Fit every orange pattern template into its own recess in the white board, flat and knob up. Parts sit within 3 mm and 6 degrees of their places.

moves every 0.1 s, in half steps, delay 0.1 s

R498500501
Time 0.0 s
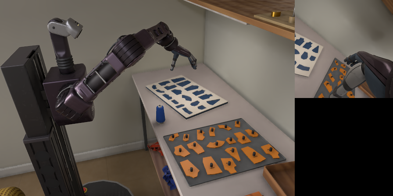C529 R532612516500600500599500514080t513490603i518589604m503590605r489590602l476588586e480566450

hold
Ri501500500r500491501l500498501
R497498502m501500500r500464495l502480506
Ri502500500m502500500r502446473l505455497
Rr502455456l506448474
Rl504465460
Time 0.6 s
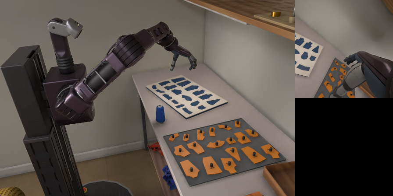C529 R531612516500600500599500514080t513490603i519589604m504590605r489555597l478568591e480566450

hold
Rl500499486
Rr500500498l501500498
R498500504r500500498l501500498
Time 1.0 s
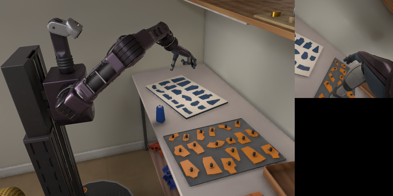C529 R531612516500600500599500514080t513489603i520589604m505590605r491533559l482532552e480566450

R493504507507502503500l500501498
R486508516516504511500r500500498
R475512525529508520500e504506488
R467514537540512530500r500500499e503506486
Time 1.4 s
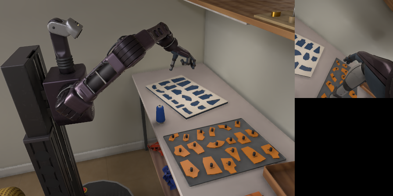C529 R530613517497600505599502513080t513489603i520589604m505590605r491533557l482533551e480567449

R456510546550516539500r500500499e506510482
R451504554562522551500e510516475
R449490558570530560500r500501499e511520469
R447476559578540572500e512522467
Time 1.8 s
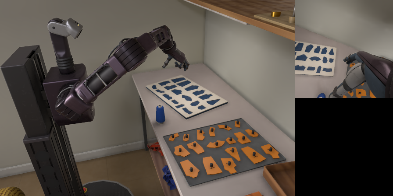C529 R522615527475589538597524507080t513489603i520589604m505590605r491533556l482533550e482569446

R453458557583548585500e512526462
R467438549585554595500e511528460
R487424536587560609500e511534458
R511416517587566620500e510536456
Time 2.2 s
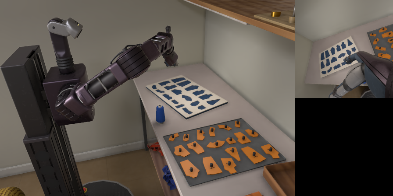C529 R513603540461525589566575508080t513489603i520589604m505590605r491534556l482533550e484575437

R539418495583570630500e509538454
R563430473581572638500e508540453
R583454451578572644500e505540452
R596486431577572650500
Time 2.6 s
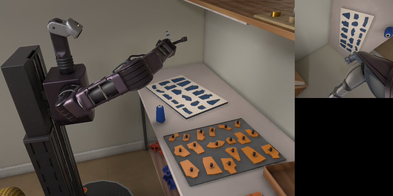C529 R521588539508463593506593536080t513489603i520589604m505590605r491534556l482533550e485580431

R597520414574572652500
R589554404571572651500e496536455
R568582401566570647500e496542455
R546606400561570643500e493542455
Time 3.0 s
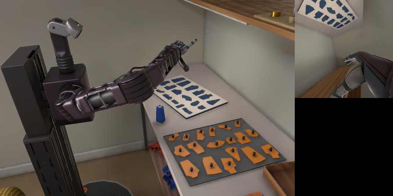C529 R544592519589484543463530588080t513489603i520589604m505590605r491534556l482533550e485589419

R518618404554568636500
R493622413547568629500
R469616423538564618500
R452608434531562610500
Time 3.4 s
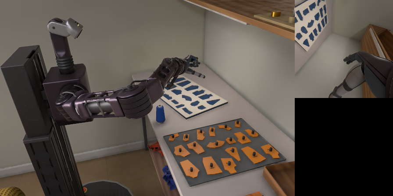C529 R548615501585551511500480598080t513489603i520589604m505590605r491534556l482533550e483594414

R441592443524556596500
R437578452518550585500
R436562462512542573500e491518482
R443546469506536560500e494516487
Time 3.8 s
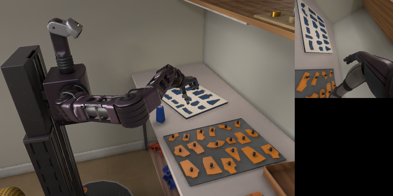C529 R536635488536593500551480584080t513489603i520589604m505590605r491534556l482533550e481598408

R453532477504526545500
R465520486503518531500
R480510494502510518500
hold
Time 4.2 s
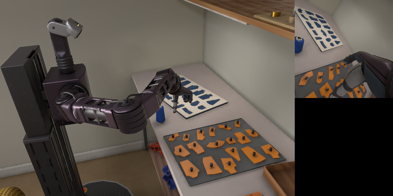C529 R526643483503600500570497571080t513489603i520589604m505590605r491534556l482533550e480601406

R498500501
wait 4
R498498504
hold
hold
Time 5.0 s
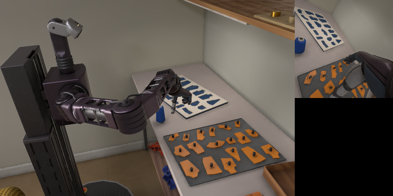C529 R525644483500600500572500570080t513489603i520589604m505590605r491534556l482533550e479601406

R497498502
hold
hold
R505508490500496500500t500508501i500490501m500492500
R514520477500490500500t500512501i500485501m500488500
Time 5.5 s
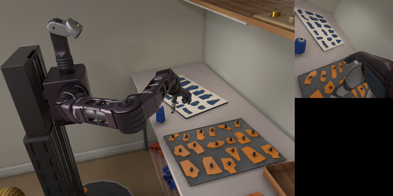C529 R525644483500600500571500570080t513491604i520587605m505588605r491534556l482533550e479601405

R523534465500486500500t500513501m500488500
R526542458500482500500t500512500i500489500m500488500
R528548454500480500500t500512500i500488500m500488500
R530552453499480498500t500513500i500488500m500488500
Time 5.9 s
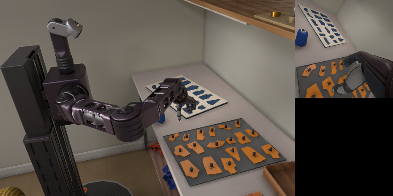C529 R529650476500600501564500577056t513505605i520572605m505574605r491534556l482533550e478605402

R530554453499480498500t500513500i500488500m500488500
R531556452499478498500t500511500i500495500m500489500
R534554448500478500500t500503500i500495500m500495500
R536554445500476500500t500503500m500496500
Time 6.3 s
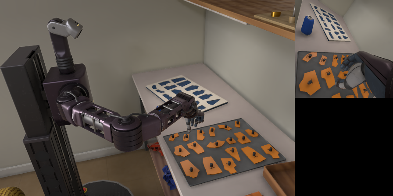C529 R536661466500600500552500585028t513519605i520560606m505560605r491534556l482533550e477612400

R537554439497474499500i500497499m500498499l500500499
R541554434497472499500t500507499i500495499m500496499r500500498l501500498
R543552433499472498500t500502500i500499500m500499500r500500499l501500500
R542550436499472498500i500501501r500500501
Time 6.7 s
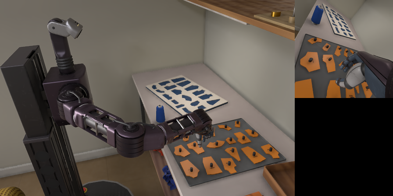C529 R544672453499600500537500593021t513522604i520555605m505557605r491534555l482533549e478619402

R534544446499476498500t500498500r500500501l500500501
R524536459499482498500
R515526474499488498500i500501500
R508518486
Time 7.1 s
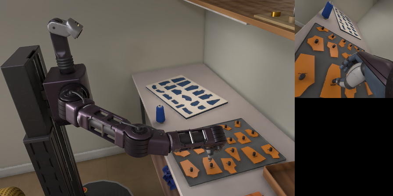C529 R550681443500600500522500598023t513521604i520557606m505557605r492534556l482533550e484627410

hold
R500502500
R498500501
hold
hold
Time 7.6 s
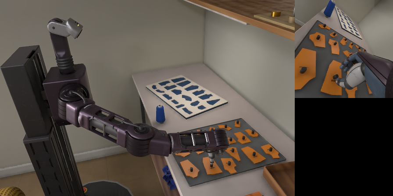C529 R551683442500600500521500598023t513521604i520558606m505557605r492534556l482533550e484628411

R498514501500498500500
R498530501e505510511
R498534501
R498524501t500504500i500494500m500495500
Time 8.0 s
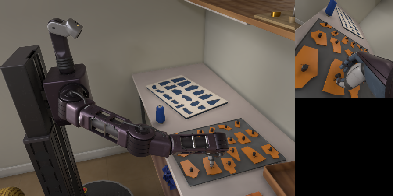C529 R551687442500600500520500598023t513521604i520558606m505557605r492534556l482533550e485629412

R497512502
R498506501t500504500i500494500m500495500
R498502501t500504500i500493499m500495500
Ri500494500m500495500
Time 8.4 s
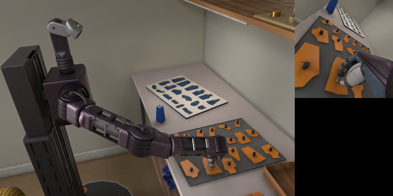C529 R551689442500600500520500598014t513525604i520552606m505552605r492534556l482533550e485630413

Rt500504500i500494500m500495500
R498500501t500504500i500495500m500495500
Rt500504500i500495499m500495500
Rt500501499i500498499m500499499
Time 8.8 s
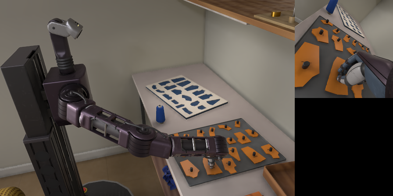C529 R551690442500600500520500598006t513528605i520546606m505547606r492534556l482533550e485630414

R497498502t500505498i499497498m500498498r500500499l500500499
R497496502t501510496i498496498m500497497r500500497l500500498
R498488501t501510497l501500498
R498476501i499496499l501500498
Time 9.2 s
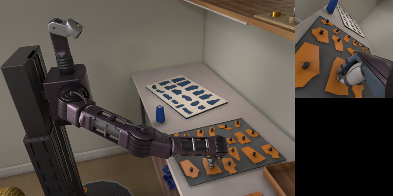C529 R551689442500600500520500598004t513529604i520545605m505546605r492534554l482533549e485630413

R498460501t501508498r500500498l501501498
R498450501i499495498r500500498
R498454501r500500498l500500498
R497464502
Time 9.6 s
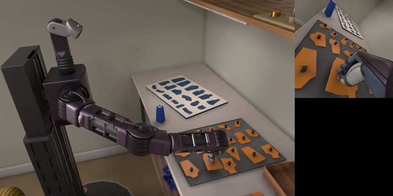C529 R551682442500600500520500598004t513529604i520545605m506546605r492534552l483534547e485627412

Rr500500498l500500498
R498492501
hold
Rr500501498l500501498
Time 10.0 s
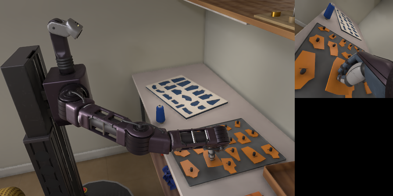C529 R551679442500600500520500598004t513529604i520545605m506546605r492534549l482534544e484625411

hold
B501502501
B506509503
Rr500501499 B512518506
B518528509
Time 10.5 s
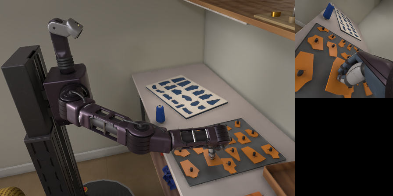C529 R552679444500600500520500598004t513529604i520545605m506546605r492535548l482535543e485625412

B523536512
B528544514
B531550516
B534554518
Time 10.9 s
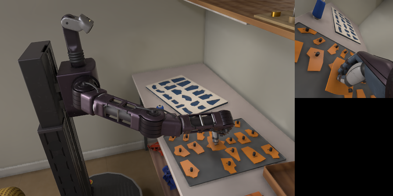C529 R562679468500600500516500599004t513529604i520545605m506546605r492535547l482535543e495625431

B535556519
B536557519
B535556518
B534554517
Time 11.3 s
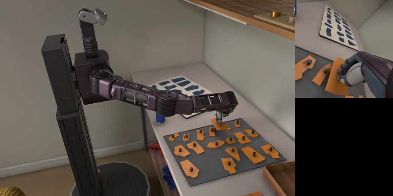C529 R574679504500600500510500599004t513529604i520545605m506546605r492535547l482535543e509625462

B530549516
B528544514
B523535512
B517526509
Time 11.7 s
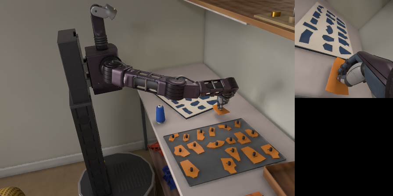C529 R583679534500600500506500600004t513529604i520545605m506546605r492535547l482535543e520625491

B511518506
B505509503
hold
hold
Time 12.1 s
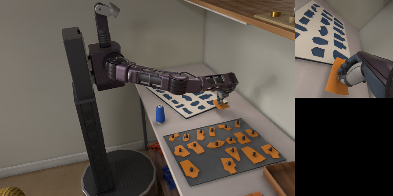C529 R585679544500600500504500600004t513529604i520545605m506546605r492535547l482535543e524625502

R498498501
hold
hold
hold
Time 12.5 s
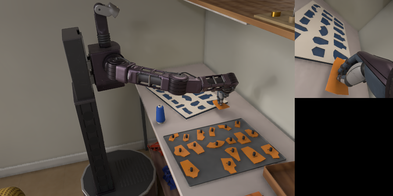C529 R585679544500600500504500600004t513529604i520545605m506546605r492535547l482535543e524625502

hold
R497498521500506500500
R494498544500514500500
R490498570500524500500
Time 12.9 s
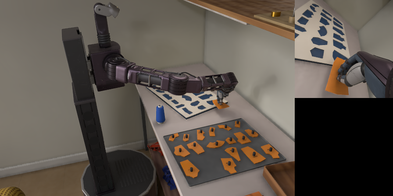C529 R585679546500600500507500600004t513529604i520545605m506546605r492535547l482535543e524625502

R486498587500530500500
R484498602500534500500
R480498611502538499500e510478520
R476498609502538499500
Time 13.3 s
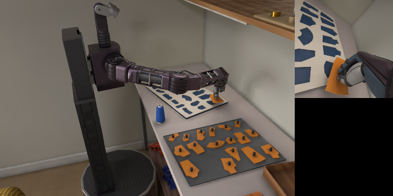C529 R583679563500600499527501596004t513529604i520545605m506546605r492535547l482535543e525624503

R474498601502536499500
R474498594500534500500
R473498590500534500500i499496499m499496499r499501500l500501500
R473496585502532499500
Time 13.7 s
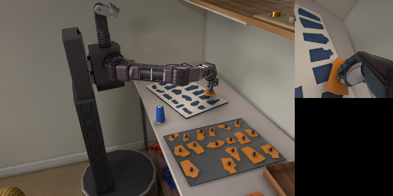C529 R578679583500600500549500587004t513529604i520545605m506546605r492535547l482535543e528619510

R470498585502532499500e513476555
R467498584500534500500e512480565
R463498589500536500500e511488574
R457500593500538500500e508498580
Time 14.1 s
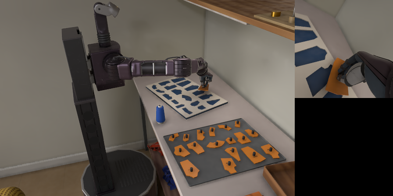C529 R573679599500600500567500574004t513529604i520545606m505546605r491536547l481536543e531614522

R453496595502540499500e503502585
R449498596502540499500e499508593
R447498592502540499500e493510599
R443500590500540500500e485504604
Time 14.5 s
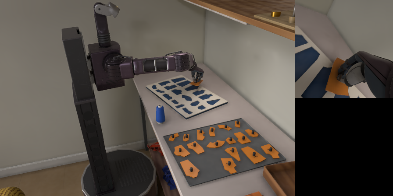C529 R564679618501600500584499554004t513529604i520545606m505546605r491536547l481536543e531615539

R439500587500540500500
R437498584500540500500
R433498582500540500500
R436500575500538500500e457532593
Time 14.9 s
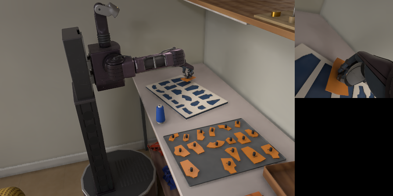C529 R552679635500600500596500530004t513529604i520545606m505546605r491536547l481536543e527616559

R440506566500534500500e453532591
R448512553499528498500e453520579
R457516541499522498500e456502562
R470516528502516499500e468504543
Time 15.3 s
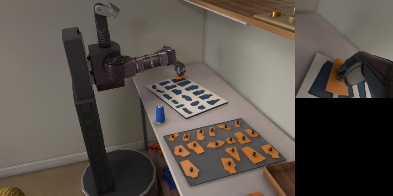C529 R541680647501600499600500508004t513529604i520545606m505546605r491536547l481536543e518621577

R482516516502510499500e479504523
hold
Rt500508497
hold
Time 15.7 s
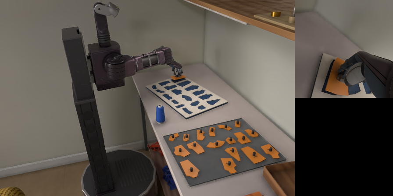C529 R538683650501600500600499502003t513529604i520545606m505546605r491536547l481536543e513622583

R497500499
hold
R497504499501498497500
R498514501502496492500
